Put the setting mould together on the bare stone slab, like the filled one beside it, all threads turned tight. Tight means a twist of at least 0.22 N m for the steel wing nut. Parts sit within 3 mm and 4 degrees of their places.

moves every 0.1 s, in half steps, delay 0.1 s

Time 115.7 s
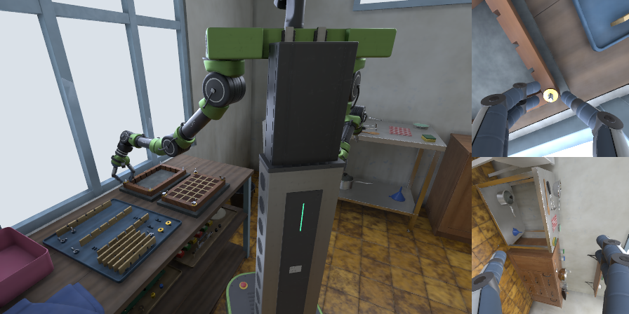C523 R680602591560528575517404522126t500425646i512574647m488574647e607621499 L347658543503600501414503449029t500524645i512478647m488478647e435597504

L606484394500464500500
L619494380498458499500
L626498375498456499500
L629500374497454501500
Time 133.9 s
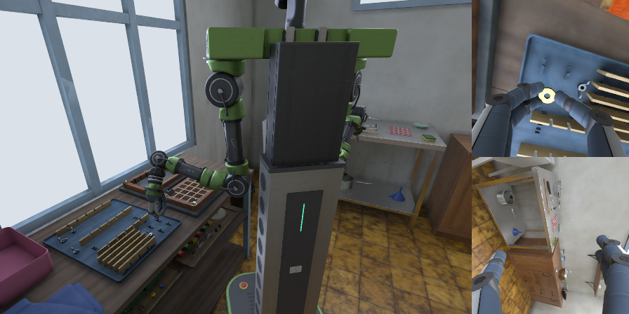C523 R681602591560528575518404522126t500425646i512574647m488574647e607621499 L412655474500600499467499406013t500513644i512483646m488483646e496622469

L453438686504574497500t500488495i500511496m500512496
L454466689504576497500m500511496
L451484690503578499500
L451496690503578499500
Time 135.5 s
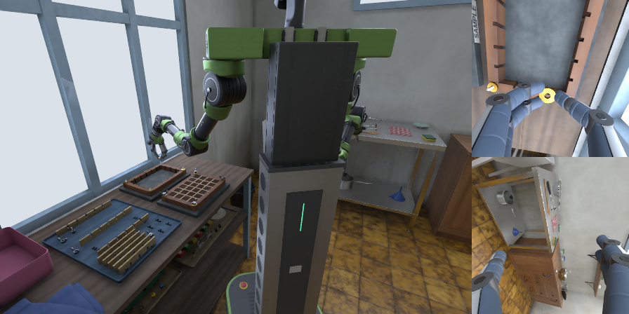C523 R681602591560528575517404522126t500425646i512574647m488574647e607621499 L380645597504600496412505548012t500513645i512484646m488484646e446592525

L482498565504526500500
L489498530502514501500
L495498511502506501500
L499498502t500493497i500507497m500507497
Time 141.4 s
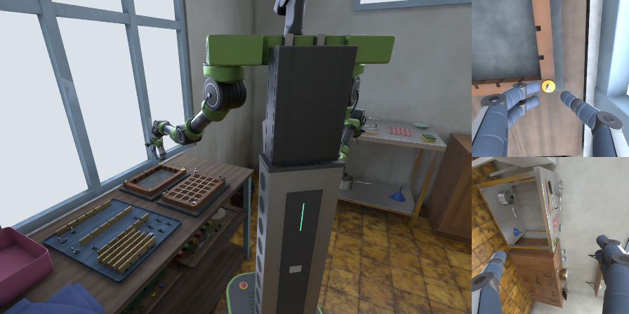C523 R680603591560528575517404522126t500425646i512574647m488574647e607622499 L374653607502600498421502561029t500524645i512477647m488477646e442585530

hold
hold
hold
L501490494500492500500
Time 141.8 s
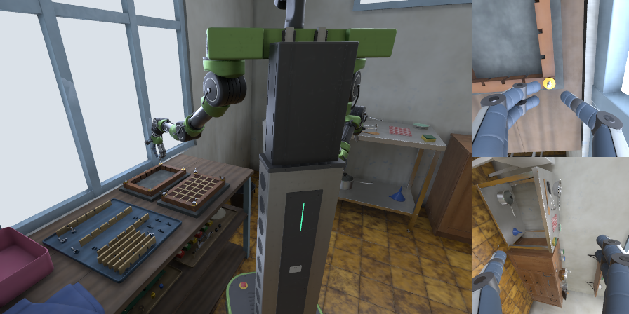C523 R680602591560528575518404522126t500425646i512574647m488574647e607621499 L375651607502600498421502561029t500524645i512477647m488477646e442584530

L499484484500482500500t500497501i500505500m500503501
L497482465500458500500t500496501i500506500m500504501
L494484444500432500500t500496500
L491490422500402500500t500494500i500505500m500506500
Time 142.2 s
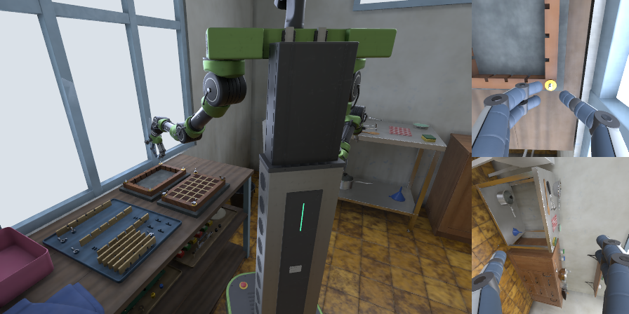C523 R681602591560528575517404522126t500425646i512574647m488574647e607621499 L374649602502600499410503544022t500520646i512482647m488480647e443587528

L489494410501384503500t500497499i500502499m500503499
L489496414506388505500t500493498i500506498m500506498
L491498424512404508500t500497499i500503499m500503499
L492496434515418510500t500493498i500506499m500506499
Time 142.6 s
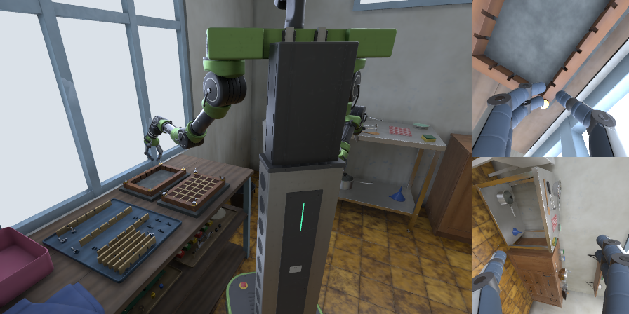C523 R680602591560528575517404522126t500425646i512574647m488574647e607621499 L372648589500600503401501484011t500514644i512487646m488485646e445593523

L494498439518424509500t500502501i500498501m500500501
L495498442520426510500
L495498442522428509500
L495498442525430508500
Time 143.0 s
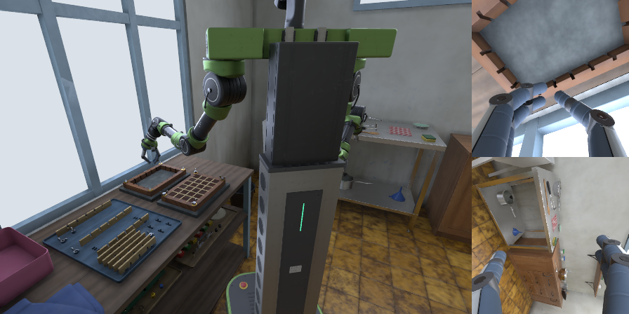C523 R681602591560528575517404522126t500425646i512574647m488574647e607621499 L371648579491599513417500444013t500516645i512486646m488486646e448599517

L495500442526430506500
L496500440527430504500
L495500442530430503500
L495498442530430503500
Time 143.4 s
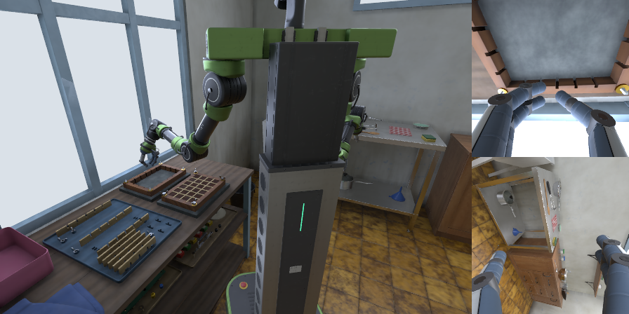C523 R681602591560528575517404522126t500425646i512574647m488574647e607621499 L370648570480595523445509417014t500516645i512485646m488486647e451604511

L494500439532428502500
L492500425544412502500
L492500407556392499500
L490500393565378494500
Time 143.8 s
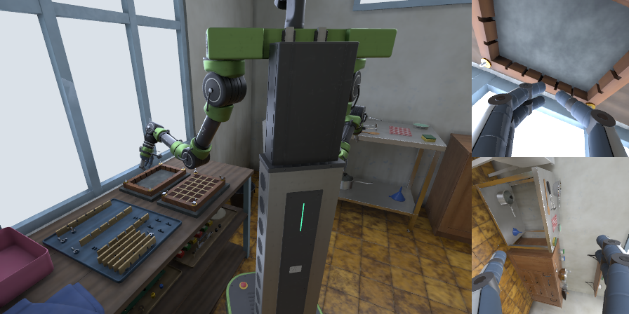C523 R680602591560528575517404522126t500425646i512574647m488574647e607621499 L368648559466588532490531405014t500516645i512485646m488486647e454609502

L489500387566374488500
L488500389566374483500
L488500389565376481500
L487498391563376475500
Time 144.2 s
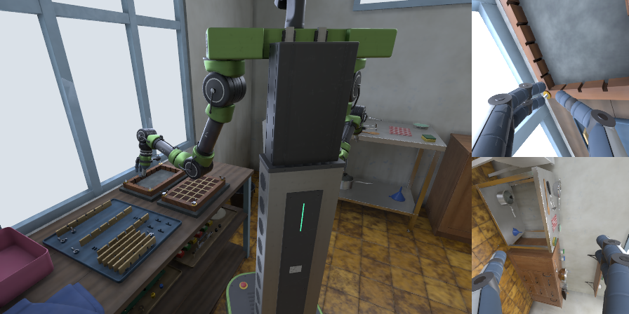C523 R681602591560528575517404522126t500425646i512574647m488574647e607621499 L366648541447578533553560440014t500516645i512485646m488486647e458615490

L488498389560376469500
L485498390558376464500
L485498390555376460500
L485498390553376459500
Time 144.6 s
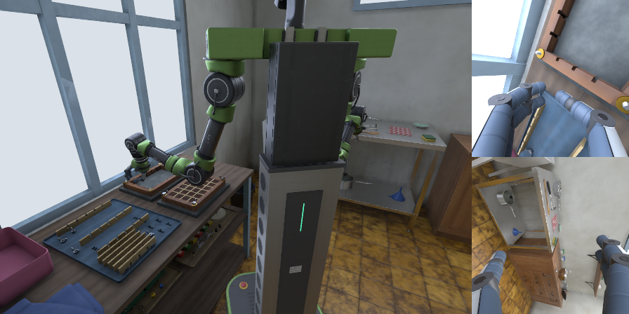C523 R681602591560528575517404522126t500425646i512574647m488574647e607621499 L363648522443580519582556512014t500516645i512485646m488486647e459616482

L484496392552374459500
L484496392549370455500
L485498395545370453500
L487498409536386458500
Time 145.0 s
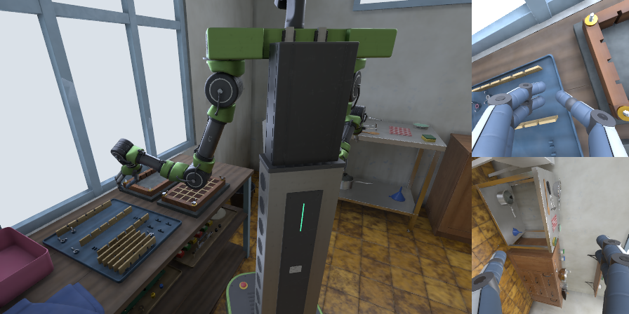C523 R681602591560528575517404522126t500425646i512574647m488574647e607621499 L361648504455589505557524579014t500516645i512485646m488486647e458616476

L490500426527406464500
L491500437521422470500
L492504443518428473500
L492508445516430477500
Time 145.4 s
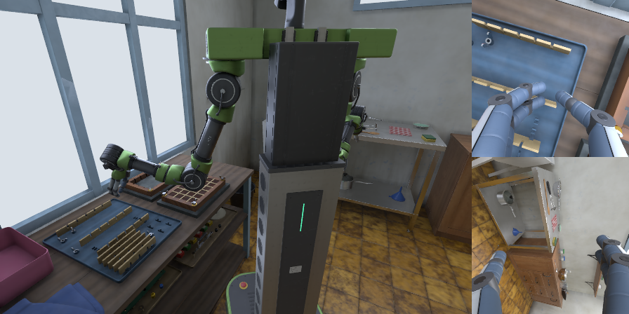C523 R680602591560528575517404522126t500425646i512574647m488574647e607621499 L359649492473596500513504599014t500516645i512485646m488486647e456616472

L492514445513430478500
L492520445511430477500
L492526440511426477500
L487538427511406474500
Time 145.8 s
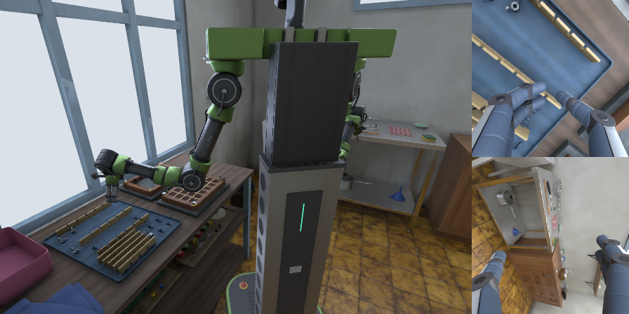C523 R680602591560528575517404522126t500425646i512574647m488574647e607621499 L358652483486599499473497596014t500516645i512485646m488486647e455615470

L487552413509388473500
L486554411508386479500
L490548421504398491500
L493532441501424498500
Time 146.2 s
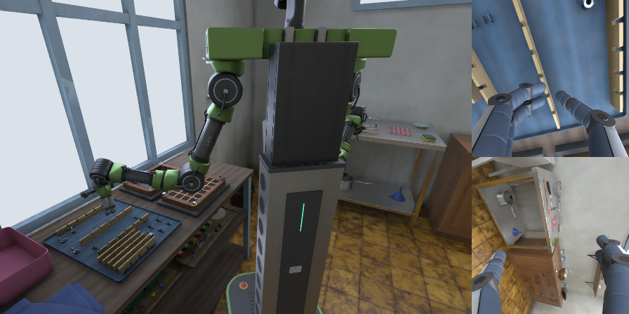C523 R680601591560528575517404522126t500425646i512574647m488574647e607621499 L356660469500600500422500562014t500516645i512485646m488486647e455615467

L498516463499450502500
L499506479499474502500
hold
hold
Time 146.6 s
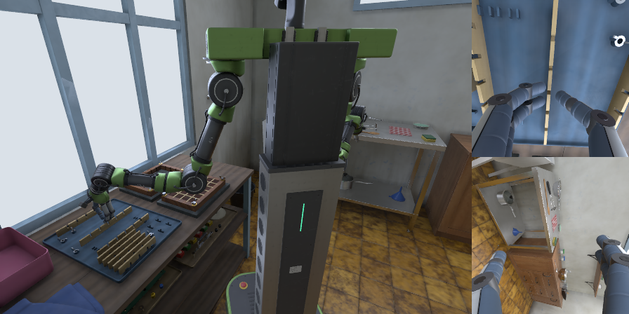C523 R680602591560528575517404522126t500425646i512574647m488574647e607621499 L355663465500600500410500543014t500516645i512485646m488486647e457616467

hold
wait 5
L502498501
hold
hold
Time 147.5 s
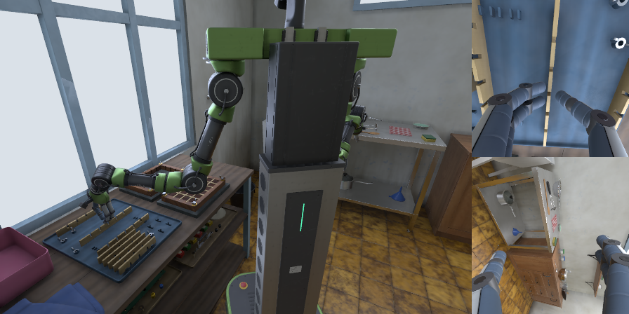C523 R680602591560528575517404522126t500425646i512574647m488574647e607621499 L355663465500600500410500543014t500516645i512485646m488486647e457616467

hold
L503506499
L503514499
L502522501500498500500
L500528500
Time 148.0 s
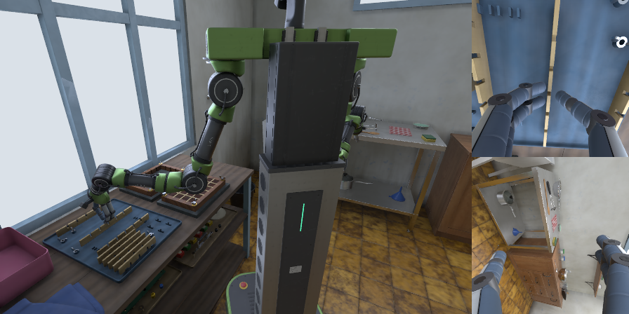C523 R680602591560528575517404522126t500425646i512574647m488574647e607621499 L356664465500600500410500543014t500516645i512485646m488486647e457616467

L501530498
L501530498
L503524499
L501516498
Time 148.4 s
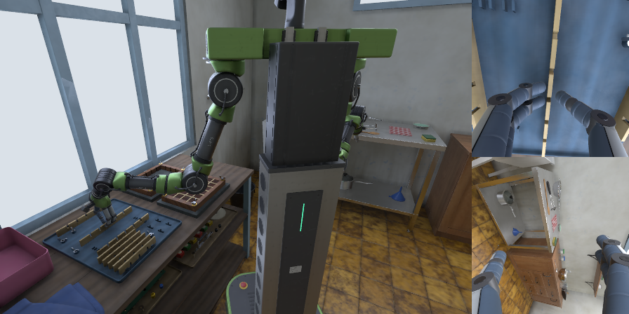C523 R680602591560528575517404522126t500425646i512574647m488574647e607621499 L356669465500600500409500542014t500516645i512485646m488486647e458616468

hold
hold
hold
Lt500496500i500504500m500504500
Li500505500m500505500
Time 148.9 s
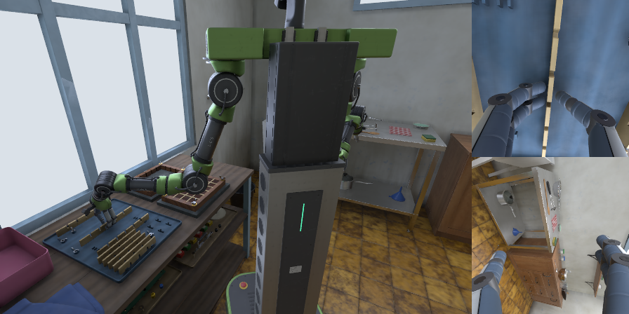C523 R680602591560528575517404522126t500425646i512574647m488574647e607621499 L356671465500600500409500542013t500516645i512485647m488486647e458616468

Lt500496500m500505500
Lt500495500i500505500m500505500
Li500505500m500505500
Lt500501500i500505500m500501500
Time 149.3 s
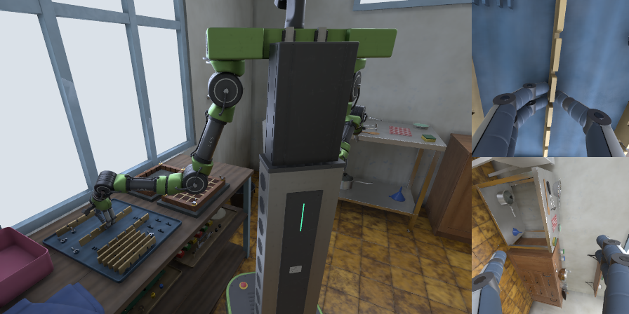C523 R680602591560528575517404522126t500425646i512574647m488574647e607621499 L356671465500600500409500542004t500511646i512490647m488490647e458616468

Lt500498499i500502499m500503499
Lt500493497i500504497m500505497
Lt500488495i500506496m500508496
Li500507497
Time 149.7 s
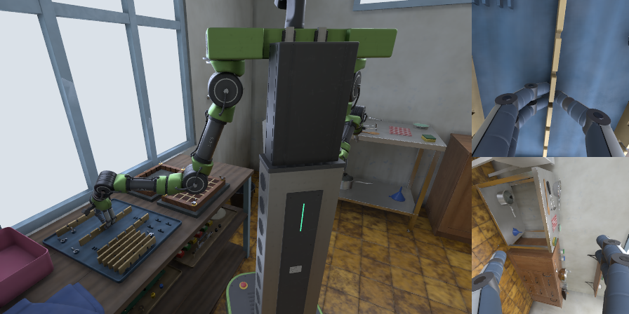C523 R680602591560528575517404522126t500425646i512574647m488574647e607621499 L356671465500600500409500542002t500510645i512491646m488492647e458616468

Lm500508497
L503494499i500508497
L501488498
L501484498
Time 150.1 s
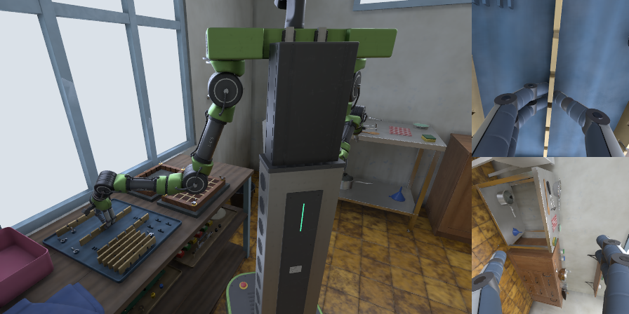C523 R680602591560528575517404522126t500425646i512574647m488574647e607621499 L356670465500600500409500542001t500510645i512491646m488492647e458616468

L501484498
L501488498
hold
hold
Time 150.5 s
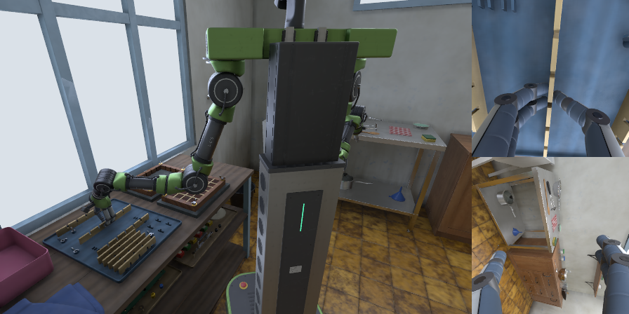C523 R680602591560528575517404522126t500425646i512574647m488574647e607621499 L356668465500600500409500542001t500510645i512491646m488492647e457616468

hold
L503486504500508500500
L504470511500522504500
L507440526496548518500
L512416539493570532500
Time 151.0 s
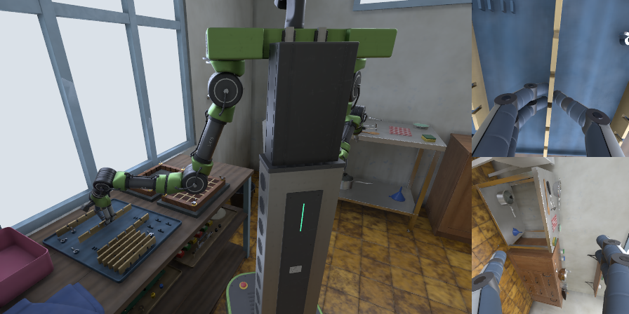C523 R680601591560528575517404522126t500425646i512574647m488574647e607621499 L356666466498600500413499549001t500510645i512491646m488492647e458617468

L513410546489580535500
L512420544487578531500
L510434543485574526500
L509444540484572523500
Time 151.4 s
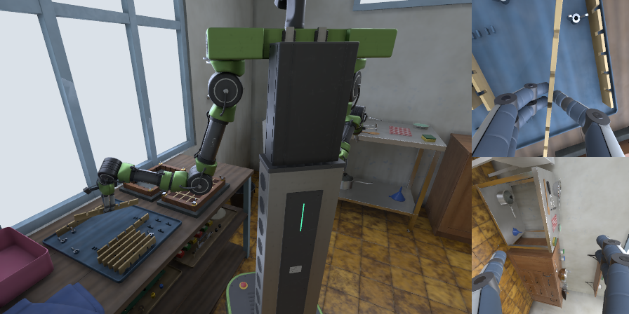C523 R681602591560528575518404522126t500425646i512574647m488574647e607621499 L357652473479598498443490581001t500510645i512491646m488492647e463618469

L509456540483572521500
L509468540480572522500
L509478540479572521500
L509484540478572523500
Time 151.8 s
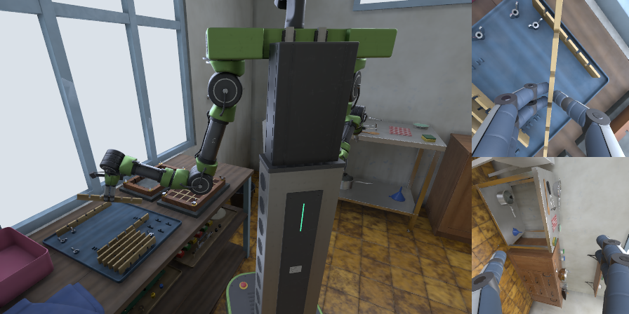C523 R680602591560528575517404522126t500425646i512574647m488574647e607621499 L358645480466594499482495598001t500510645i512491646m488492647e463618470

L509490540476570522500
L509494540473570523500
L509498540472568522500
L509498540471568523500
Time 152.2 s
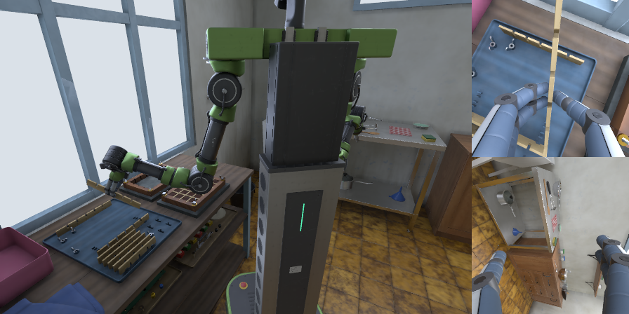C523 R680602591560528575517404522126t500425646i512574647m488574647e607621499 L359643488454589502522510597001t500510645i512491646m488492647e463618471

L509500540471566523500
L509500540469566523500
L509500540469564523500
L508498542466568523500
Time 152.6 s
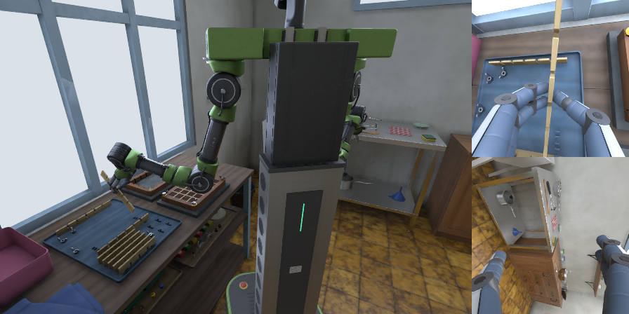C523 R680602591560528575517404522126t500425646i512574647m488574647e607621499 L360643495444583506553531579001t500510645i512491646m488492647e464618473

L511500554455582527500
L512500566442600532500
L514500576432610534500
L516498581425616534500
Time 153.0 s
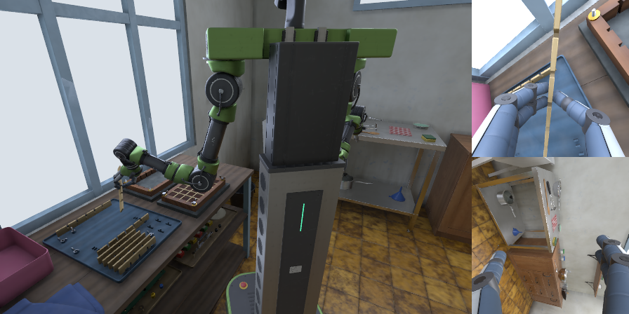C523 R680602591560528575517404522126t500425646i512574647m488574647e607621499 L361644504436575514575557534001t500510645i512491646m488492647e465618476

L515498583423616529500
L515498583421616524500
L513498582419614520500
L512498580418612518500
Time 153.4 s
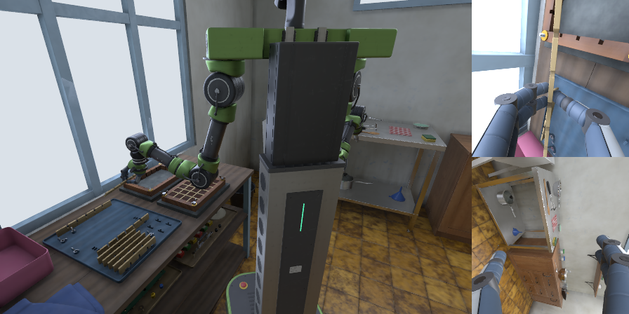C523 R681602591560528575517404522126t500425646i512574647m488574647e607621499 L363643519436573525561567457001t500510645i512491646m488492647e464618482

R501500498 L511498568427598513500
L508496555438582508500
L509496545449568504500
L508496542454562502500
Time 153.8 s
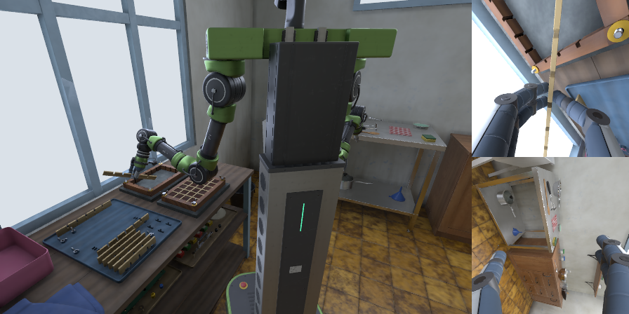C523 R680602591560528575517404522126t500425646i512574647m488574647e607621499 L365643530446580526519542411001t500510645i512491646m488492647e462616488

L507498541457562501500
L507498541457562501500
L507498541457564501500
L507498541457564501500
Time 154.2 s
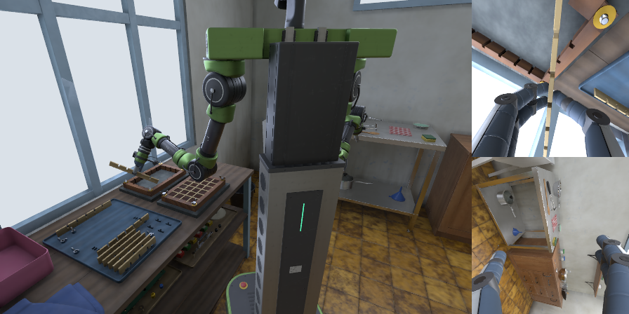C523 R680602591560528575517404522126t500425646i512574647m488574647e607621499 L366643537454586523485518403001t500510645i512491646m488492647e461615492

L505498540459566502500
L507498541461568503500
L507496541463568502500
L507498541463568502500
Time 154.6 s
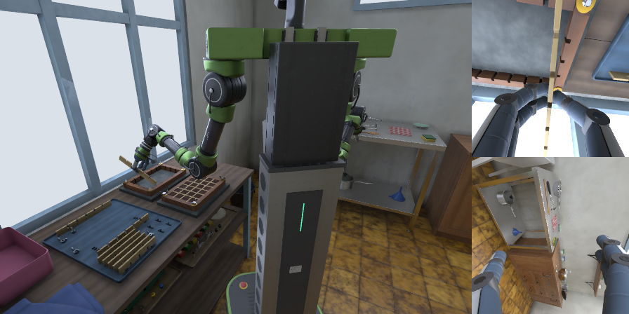C523 R680602591560528575517404522126t500425646i512574647m488574647e607621499 L367643544462591518449495414001t500510645i512491646m488492647e462614495

L505500540466570501500
L507504541467572499500
L507506541470572498500
L507510541470572498500
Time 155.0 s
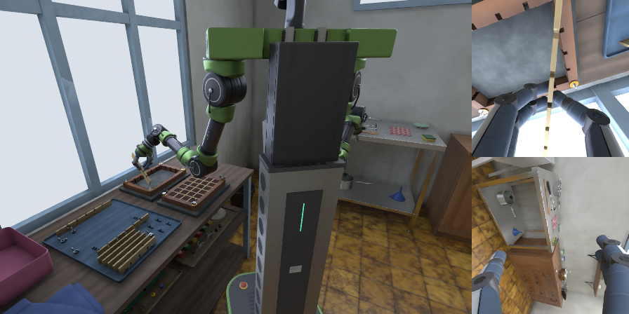C523 R681602591560528575517404522126t500425646i512574647m488574647e607621499 L368644551468594513419481444001t500510645i512491646m488492647e462614497

L505518540473572496500
L505524540474572494500
L505528540477572493500t500492497m500509496
L505532540477572493500
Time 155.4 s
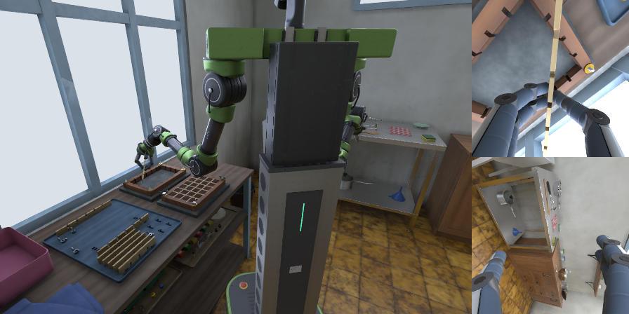C523 R681602591560528575518404522126t500425646i512574647m488574647e607621499 L369647558476597509404478485001t500510645i512491646m488492647e461614498

L506542543479580492500
L507550546482584491500
L506546538488572492500
L503534526495550496500
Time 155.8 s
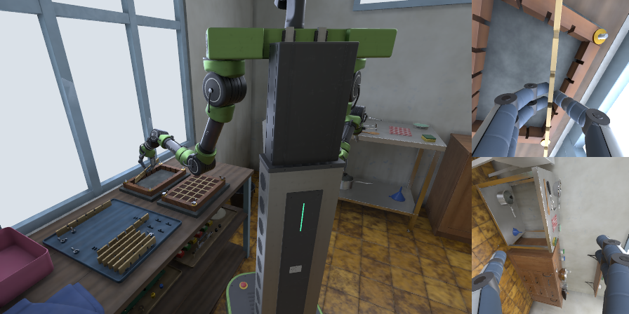C523 R681602591560528575518404522126t500425646i512574647m488574647e607621499 L370655566485599506406484531001t500510645i512491646m488492646e458612499

L501518512500528500500
L501506503
hold
hold
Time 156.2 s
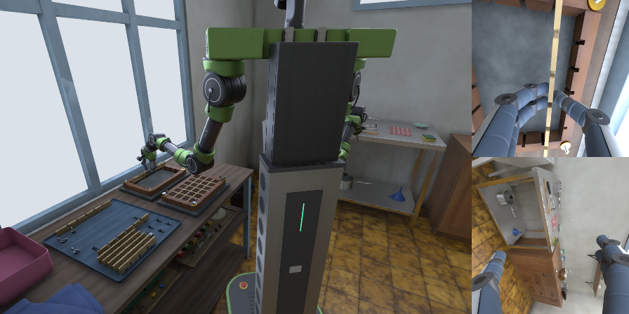C523 R680602591560528575517404522126t500425646i512574647m488574647e607621499 L370658569487599507413485547001t500510645i512491646m488492646e458612499

hold
L502498496504500506500
L504498497505500512500
L504502495504502511500
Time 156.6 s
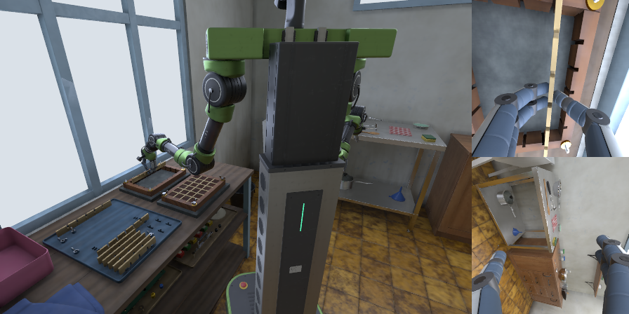C523 R680602591560528575517404522126t500425646i512574647m488574647e607621499 L370658569484598509413482547001t500510645i512491646m488492646e459613498

L504504495501502507500
L502504496
L504506497499502502500
L506506501498502499500
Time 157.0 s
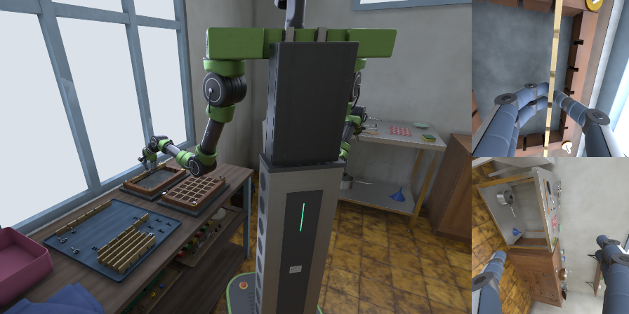C523 R681602591560528575518404522126t500425646i512574647m488574647e607621499 L371659568481598509415479548001t500510645i512491646m488492646e461614497

L506504501497500496500
L505502503497498492500
L502502501495496487500
L495502502492496480500
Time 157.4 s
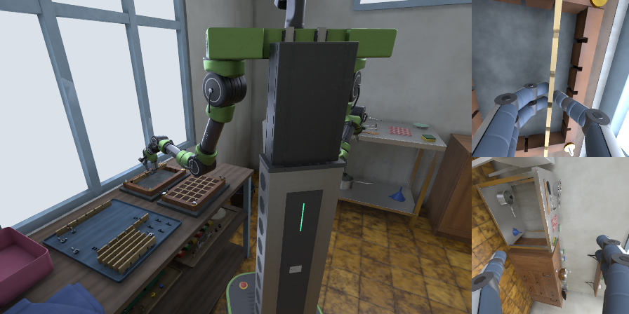C523 R681602591560528575518404522126t500425646i512574647m488574647e607621499 L372660569485599507414483547001t500510645i512491646m488492646e460613498

L490504502488498474500
L488508501486500473500
L490508502487502476500
L496506500492502485500
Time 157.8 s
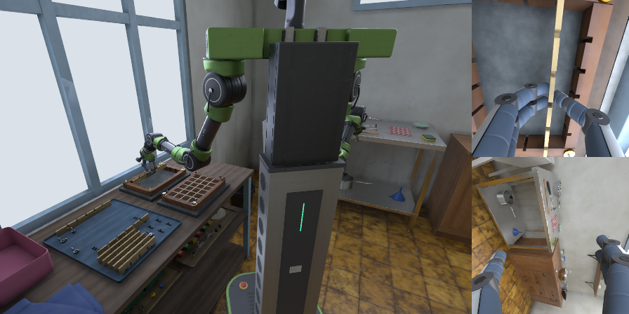C523 R680602591560528575517404522126t500425646i512574647m488574647e607621499 L370662569499600500412499548001t500510645i512491646m488492646e452608504

L498502499495500491500
hold
hold
hold
